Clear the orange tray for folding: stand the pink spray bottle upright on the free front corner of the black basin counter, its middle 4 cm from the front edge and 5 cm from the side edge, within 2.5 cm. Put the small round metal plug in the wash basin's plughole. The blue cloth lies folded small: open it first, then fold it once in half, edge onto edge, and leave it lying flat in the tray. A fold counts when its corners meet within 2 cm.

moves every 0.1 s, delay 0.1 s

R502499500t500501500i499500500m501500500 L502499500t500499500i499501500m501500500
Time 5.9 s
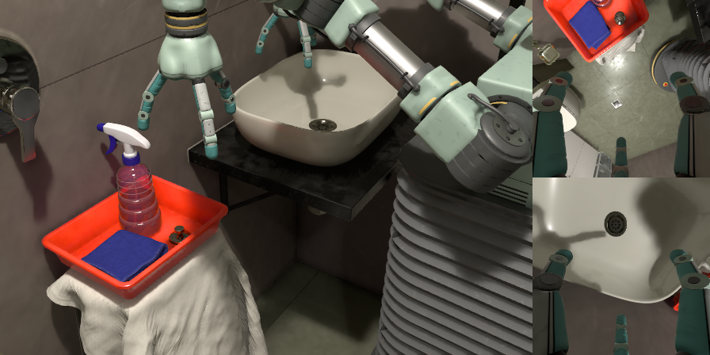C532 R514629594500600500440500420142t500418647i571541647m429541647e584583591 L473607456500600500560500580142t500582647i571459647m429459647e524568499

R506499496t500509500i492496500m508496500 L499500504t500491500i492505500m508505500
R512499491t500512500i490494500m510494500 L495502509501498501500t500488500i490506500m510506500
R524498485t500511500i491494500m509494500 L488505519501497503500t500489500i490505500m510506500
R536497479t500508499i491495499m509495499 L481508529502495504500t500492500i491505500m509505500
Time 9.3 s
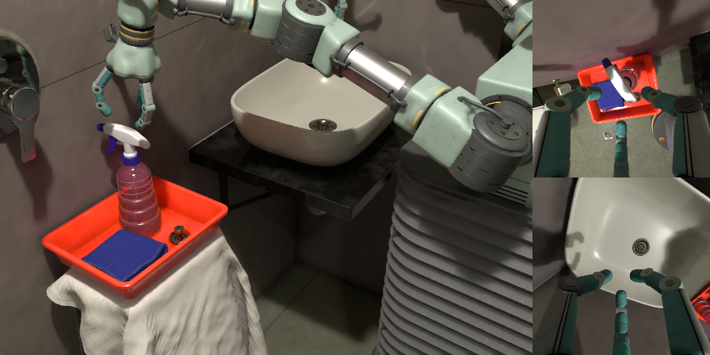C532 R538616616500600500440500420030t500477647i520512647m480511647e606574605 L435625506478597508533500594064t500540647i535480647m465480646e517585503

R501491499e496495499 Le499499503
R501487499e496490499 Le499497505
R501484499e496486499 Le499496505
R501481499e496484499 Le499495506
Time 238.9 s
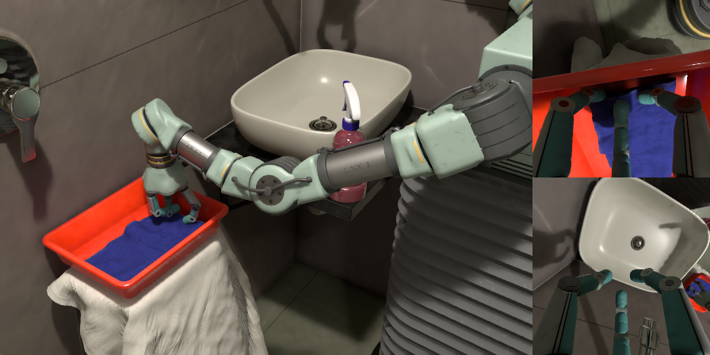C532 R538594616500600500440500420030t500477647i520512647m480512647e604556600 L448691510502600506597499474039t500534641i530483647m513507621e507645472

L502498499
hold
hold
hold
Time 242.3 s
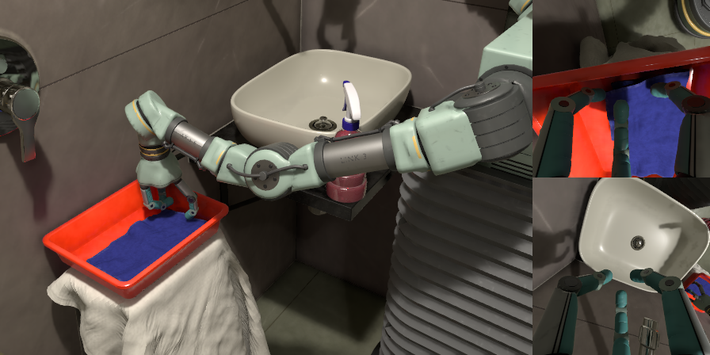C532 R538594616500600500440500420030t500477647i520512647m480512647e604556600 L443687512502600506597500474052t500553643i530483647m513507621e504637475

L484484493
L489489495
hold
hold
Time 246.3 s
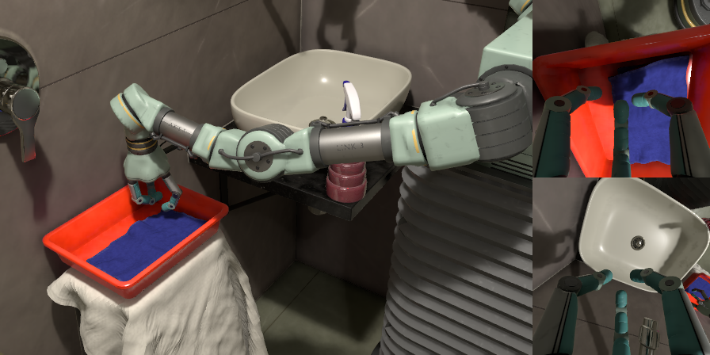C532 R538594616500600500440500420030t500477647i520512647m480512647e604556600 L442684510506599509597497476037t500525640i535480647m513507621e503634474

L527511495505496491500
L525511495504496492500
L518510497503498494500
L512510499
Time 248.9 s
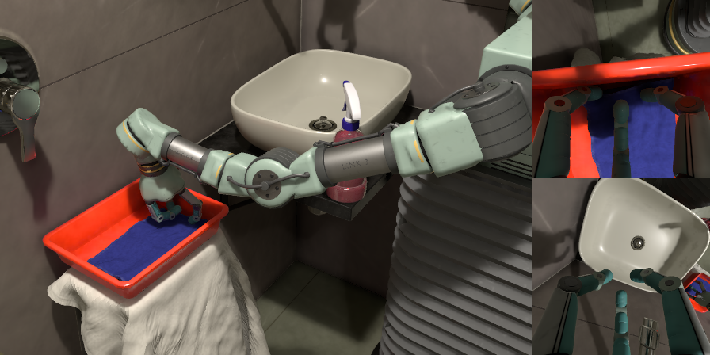C532 R538594616500600500440500420030t500477647i520512647m480512647e604556600 L449692510515598516597488480049t500543642i534481646m513507621e505641472

Lt500503500
hold
Lt500499500
hold
Lt500499499
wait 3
L502498498
L501498497
L499498496
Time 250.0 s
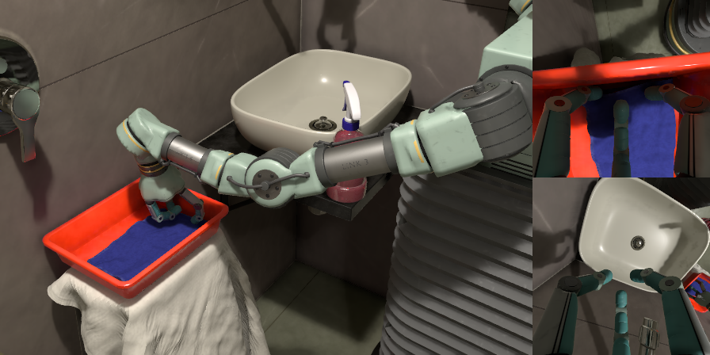C532 R538594616500600500440500420030t500477647i520512647m480512647e604556600 L449692510515598516597488480050t500545641i534481646m513507621e505641472

L498498496
L498498495
L499498495
L500497496
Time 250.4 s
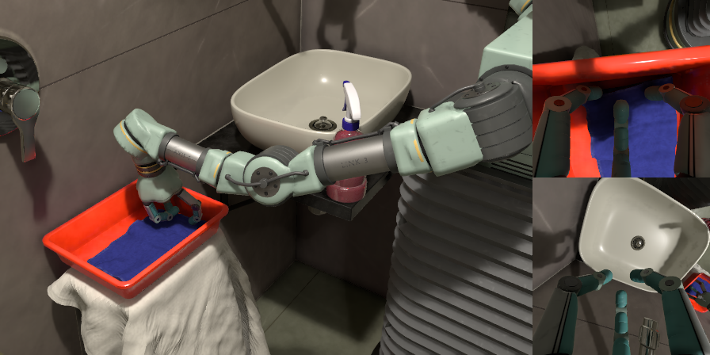C532 R538594616500600500440500420030t500477647i520512647m480512647e604556600 L448692509515598516597488480050t500545641i535481646m513507621e504639472

L501495498
L502492499
L503490500
L503490501
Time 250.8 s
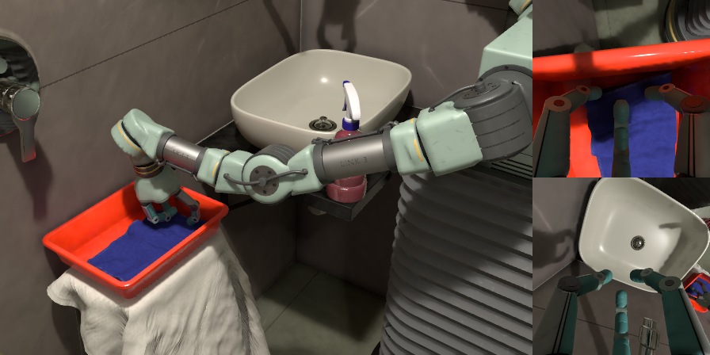C532 R538594616500600500440500420030t500477647i520512647m480512647e604556600 L448691508515598516597488480050t500545641i535480646m513507621e504638472

L504491501
hold
hold
hold
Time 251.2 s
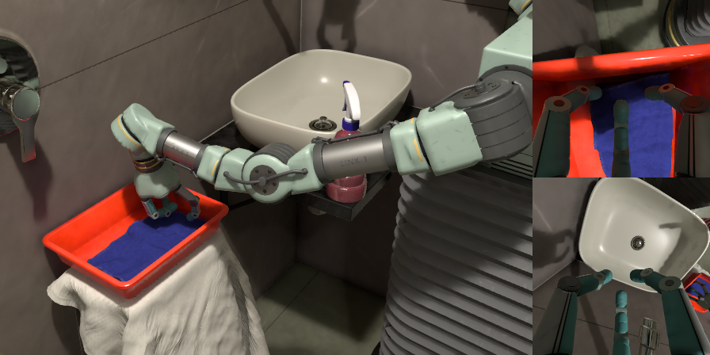C532 R538594616500600500440500420030t500477647i520512647m480512647e604556600 L448689509515598515597488480050t500545641i535480646m513507621e504638472

hold
hold
hold
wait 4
L504498502501504500500
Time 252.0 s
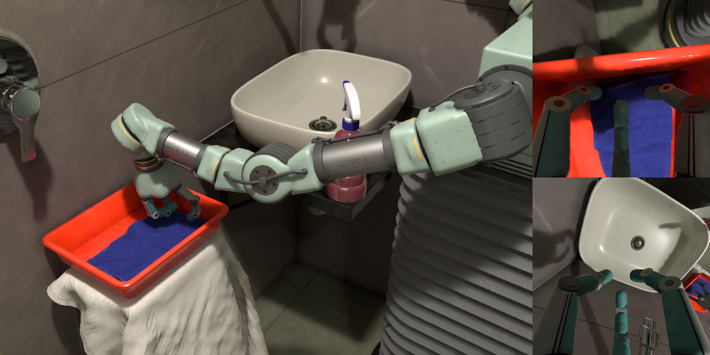C532 R538594616500600500440500420030t500477647i520512647m480512647e604556600 L448689509515598515597488480050t500545641i535480646m513507621e504638472

L505498503502509499500
L505499505503511499500
L504501504503510499500
L504503502
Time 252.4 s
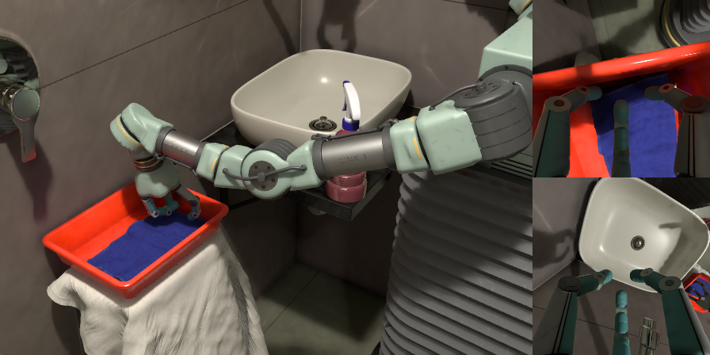C532 R538594616500600500440500420030t500477647i520512647m480512647e604556600 L448690510518597516594488469050t500545641i535480646m513507621e503636473

L503504500501503500500
L503504499500501500500
L503504499
L503502499
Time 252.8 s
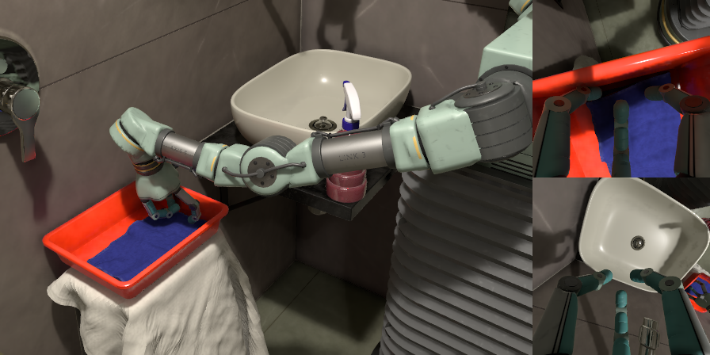C532 R538594616500600500440500420030t500477647i520512647m480512647e604556600 L448692511519597516593487466050t500545641i535480646m513507621e503635474

L503502499
hold
L503500499
L503499499
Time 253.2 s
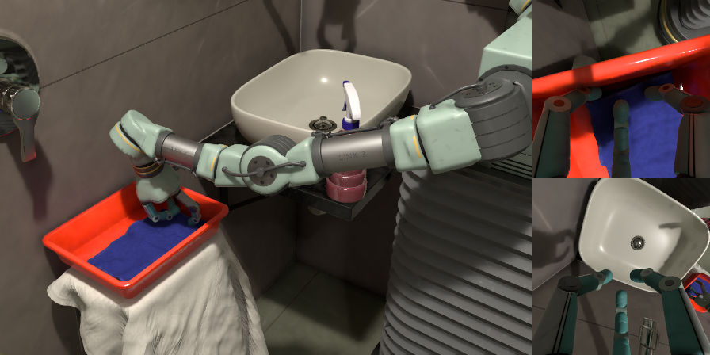C532 R538594616500600500440500420030t500477647i520512647m480512647e604556600 L448693511519597517593487467050t500545641i535480646m513507621e503635474

L503499499
hold
Li499500500
hold
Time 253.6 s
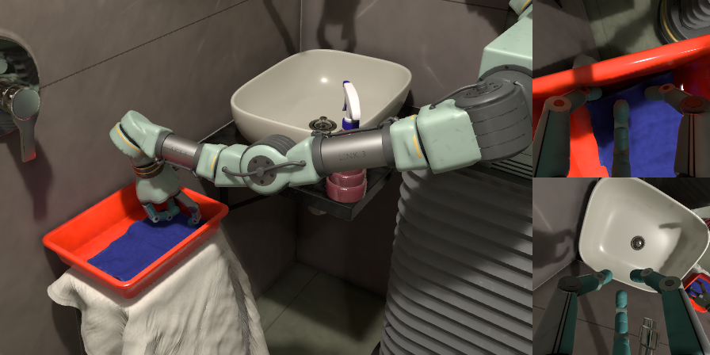C532 R538594616500600500440500420030t500477647i520512647m480512647e604556600 L448693511519597517593487467050t500545641i535480646m513507621e503635474

hold
hold
hold
hold
hold
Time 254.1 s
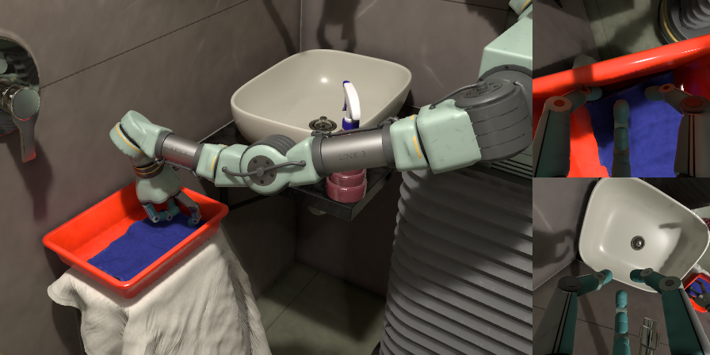C532 R538594616500600500440500420030t500477647i520512647m480512647e604556600 L448693511519597517593487467050t500545641i534481646m513507621e503635474

hold
hold
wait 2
Lt500507502
Lt500522504
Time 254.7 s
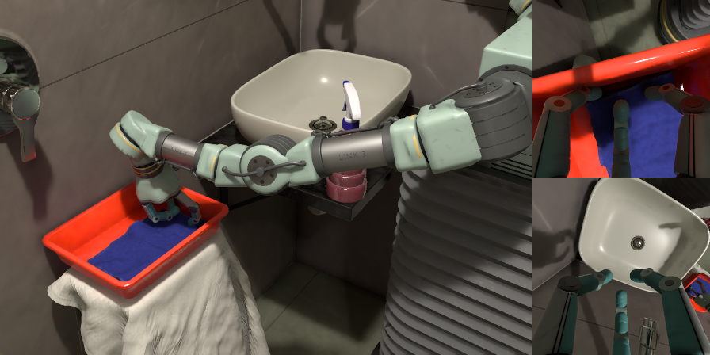C532 R538594616500600500440500420030t500477647i520512647m480512647e604556600 L448693511519597517593487467050t500545641i534481646m513507621e503635474

Lt500522504
Lt500517502
Lt500508501
Lt500504501
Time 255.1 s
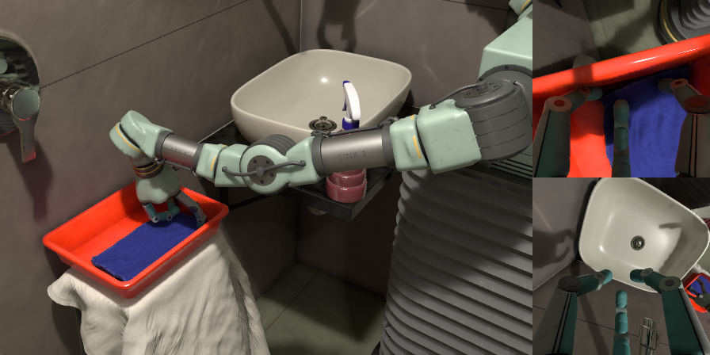C532 R538594616500600500440500420030t500477647i520512647m480512647e604556600 L448693511519597517593487467065t500568645i534481646m513507621e503635474

Li500499501
hold
Lt500501500i500498501
Lt500504500
Li500498500
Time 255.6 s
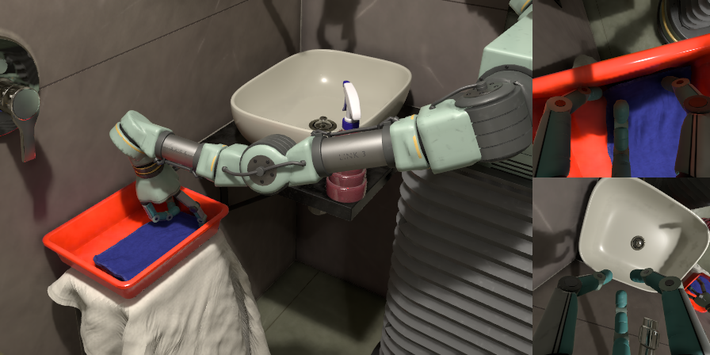C532 R538594616500600500440500420030t500477647i520512647m480512647e604556600 L448693511519597517593487466067t500570646i534480647m513507621e503635474

hold
Li500499499
Li500499499
L503498499i500499499
L503496499
L502493499500500501500
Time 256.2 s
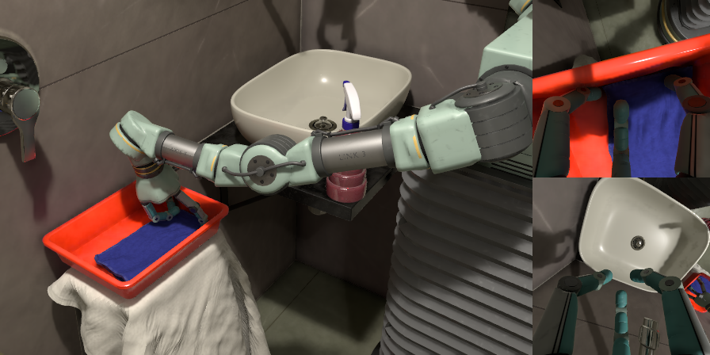C532 R538594616500600500440500420030t500477647i520512647m480512647e604556600 L448693511519597516593487466070t500574646i534480646m513507621e503635474

L501489499499499503500i500500501
L498486500498498506500i500501501
L495483501497497508500
L490481502496496510500
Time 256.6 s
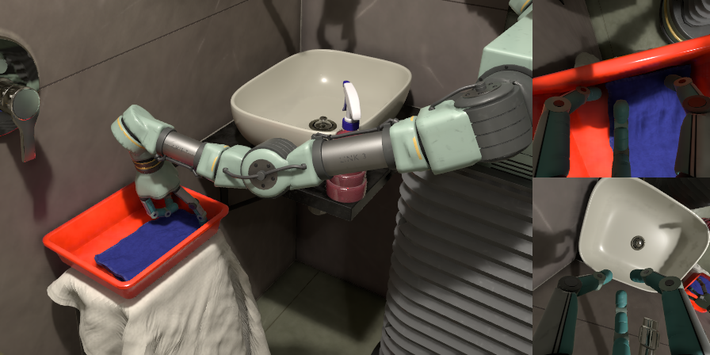C532 R538594616500600500440500420030t500477647i520512647m480512647e604556600 L446688511512598514595493469070t500574646i534480647m513507621e504637473

L487481503495495511500
L487482503495495511500
L490486503497497509500
L494490502498498506500
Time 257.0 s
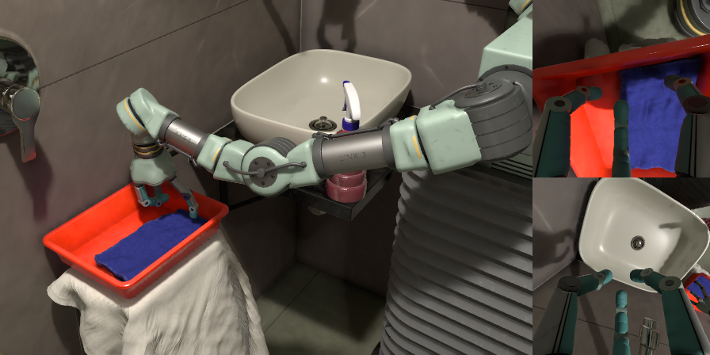C532 R538594616500600500440500420030t500477647i520512647m480512647e604556600 L441684512501600509596502474069t500574646i534480647m513507621e504636474

hold
L500496500
hold
hold
